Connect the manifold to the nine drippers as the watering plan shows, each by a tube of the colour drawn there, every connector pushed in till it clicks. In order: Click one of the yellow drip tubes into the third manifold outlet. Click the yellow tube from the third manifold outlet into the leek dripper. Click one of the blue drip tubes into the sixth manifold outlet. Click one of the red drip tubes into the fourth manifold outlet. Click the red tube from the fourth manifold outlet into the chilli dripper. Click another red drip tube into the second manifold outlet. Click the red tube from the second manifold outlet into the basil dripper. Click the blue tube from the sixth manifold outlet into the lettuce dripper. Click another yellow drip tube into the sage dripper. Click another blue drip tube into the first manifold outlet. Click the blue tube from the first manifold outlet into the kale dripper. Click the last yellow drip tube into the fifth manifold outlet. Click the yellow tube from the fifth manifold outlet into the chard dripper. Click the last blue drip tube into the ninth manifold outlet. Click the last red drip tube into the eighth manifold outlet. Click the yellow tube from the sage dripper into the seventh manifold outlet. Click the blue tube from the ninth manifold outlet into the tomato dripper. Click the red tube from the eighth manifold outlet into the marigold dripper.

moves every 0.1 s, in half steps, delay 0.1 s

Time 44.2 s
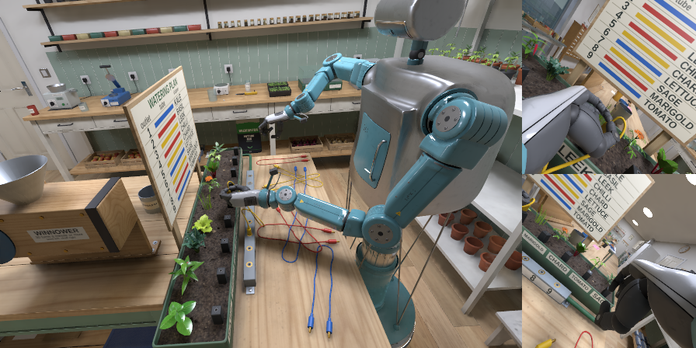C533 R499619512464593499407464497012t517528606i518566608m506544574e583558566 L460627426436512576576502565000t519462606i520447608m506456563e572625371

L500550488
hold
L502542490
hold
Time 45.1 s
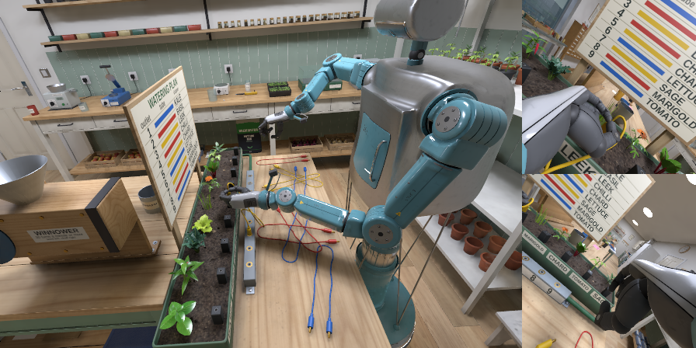C533 R499620512464593499407464497012t517528606i518566608m506544574e583558566 L460629425436514575576501565000t519462605i520447608m506456563e572625371

L500494500
hold
Lt501483490i503516488m500499499
Lt501487493i503513491m500499498
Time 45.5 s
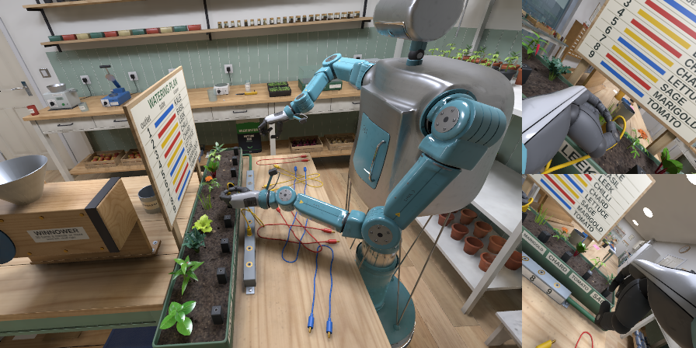C533 R499619512464593499407464497012t517528606i518566608m506544574e583558566 L460629425435515575576501565000t519462606i519447608m506455563e572625370

Lt501491495i502510494
Lt501490495
L500494500m500500501
hold
L500494500
Lt502488494i503511493
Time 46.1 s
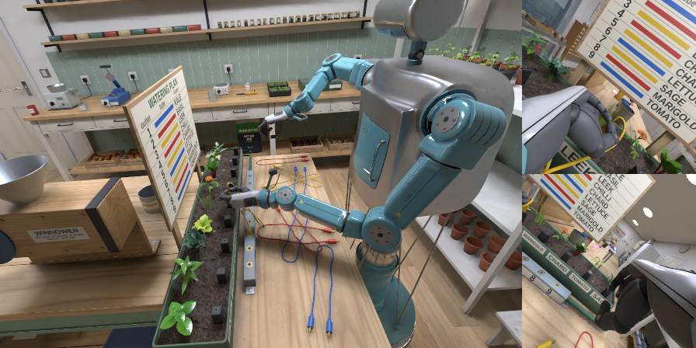C533 R499619512464593499407464497012t517528606i518566608m506544574e583558566 L460628425435514575576501565000t517463606i519447608m506455562e572625370

hold
Lt503486492i503513491
Lt503488493i503511492m500501501
Lt502494497i501504496m500500502
Lt502502500i500495499m500503507
Lt501504500i499492499m500501510
L500502500t501505501i499492500
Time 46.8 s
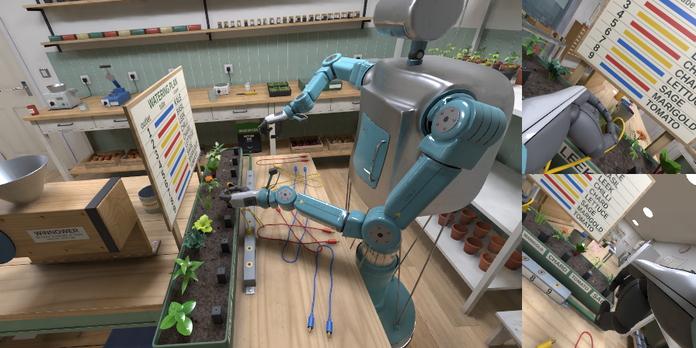C533 R499619512464593499407464497012t517528606i518566608m506544574e583558566 L460627425435514575576501565000t517463606i519446608m506456565e572625370

Lt500503500
Li500499500m500500502
hold
L508500494t500505501i499496500m500500501
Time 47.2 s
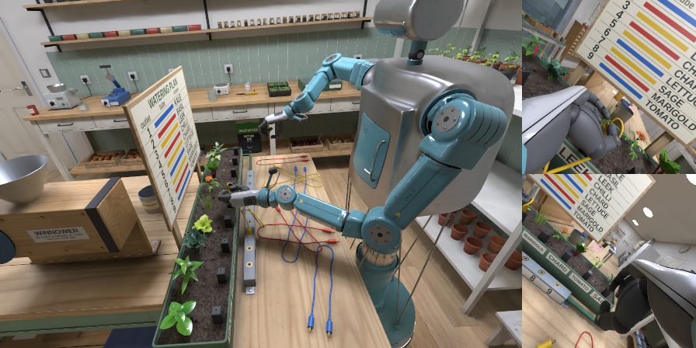C533 R499620512464593499407464497012t517528606i518566608m506544574e583558566 L460627425435514575576501565004t517467606i518438608m506457573e572625370

L521494483
L543488474496504498500t500504500e520502437
L569484471486510495500e524494403
L591490477474518491500e522480385
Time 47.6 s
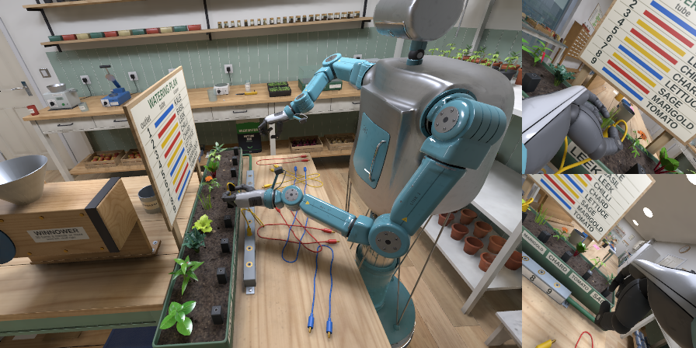C533 R499620512464593499407464497012t517528606i518566608m506544574e583558566 L469625420438519576578503563011t517472606i517434608m506456574e576625357

L606498490464526489500e516468383
L610504502456530488500t500498499i500502499e506458394
L608510510454532486500t500492497i501508497m500500498e495452414
L603516516453534484500t500497499i500503499m499500500e487454433
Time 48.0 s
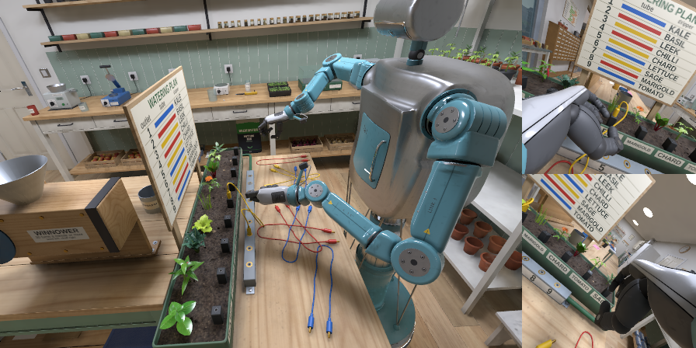C533 R499620512464593499407464497012t517528606i518566608m506544574e583558566 L490626420453542578588510547010t517471606i518435607m506457574e578620340

L601524520453536484500t501492497i501508497m500500498e480460453
L599530524453536484500t500503502i499497502m500500501e475468471
L595534526452536486500
L591544529452534486500
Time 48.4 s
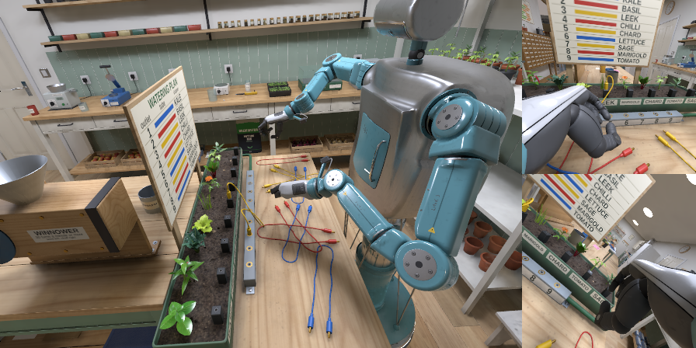C533 R499619512464593499407464497012t517528606i518566608m506544574e583558566 L512632423478572566597512520003t518467605i518439607m506457573e575612329

L589554531454532486500t500502501
L577564531458530486500e475512535
L561572528464526489500e479512537
L539568519474518491500
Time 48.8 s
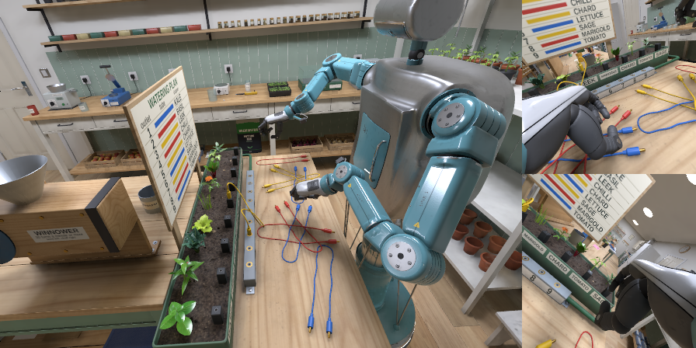C533 R499620512464593499407464497012t517528606i518566608m506544574e583558566 L531646429498590543600505495008t518470607i518436608m506457574e570613334

L522556511484512493500
L510538506492506498500
hold
hold
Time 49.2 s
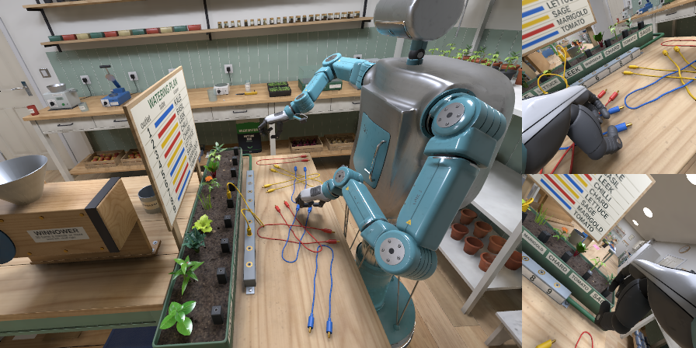C533 R499620512464593499407464497012t517528606i518566608m506544574e583558566 L535656431504594533599501487008t518470607i518436608m506457574e570615339

hold
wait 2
L498504500
hold
hold
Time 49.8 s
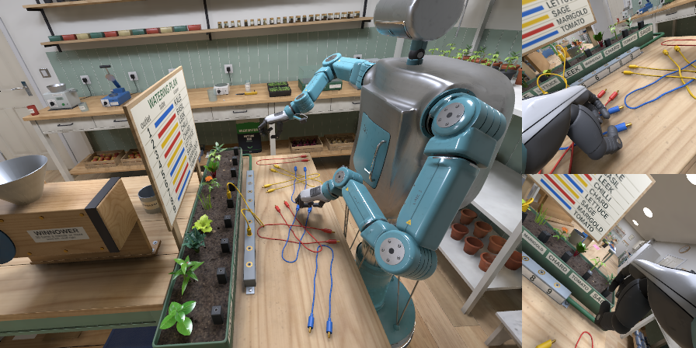C533 R499620512464593499407464497012t517528606i518566608m506544574e583558566 L535657431504594533599501487008t518470607i518436608m506457574e570615339

hold
L502506502
L504514504498500498500
L504524504
L500532502
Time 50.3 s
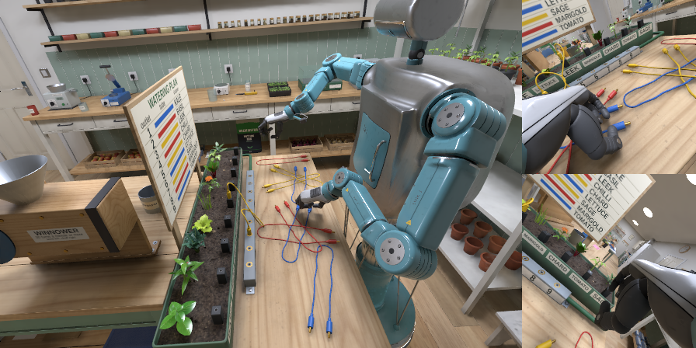C533 R499620512464593499407464497012t517528606i518566608m506544574e583558566 L535658431504595532599500487008t518470607i518436608m506457574e570616340

L500530502
L500522500
L500510500500498500500
Lt500497500i500503500
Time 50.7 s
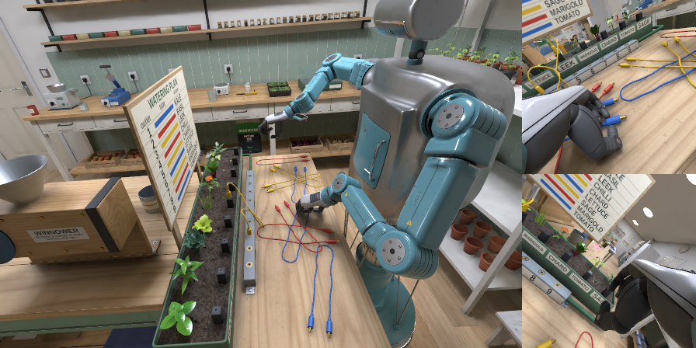C533 R499620512464593499407464497012t517528606i518566608m506544574e583558566 L535664431505595532599500487008t518470607i518436608m506457574e572617340

Lt500495500i501505500
L500502502i501505500
L502502502i501505500
Lt500499498i500503498
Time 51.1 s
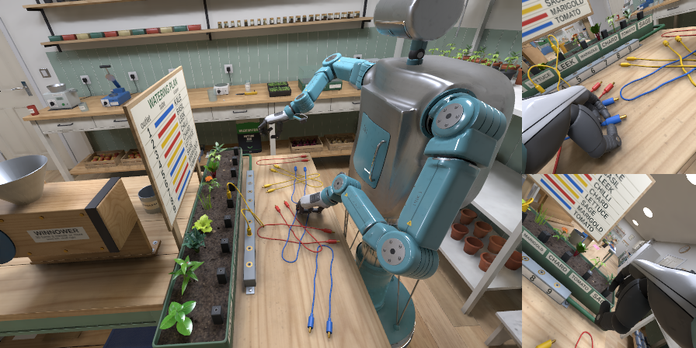C533 R499620512464593499407464497012t517528606i518566608m506544574e583558566 L535664432504595532599500488003t518466607i518440608m506457574e572617341

Lt501492495i502510494m500500498
Lt502484491i503515490m500500497
Lm500500497
Lt502487494i502512494m500500497
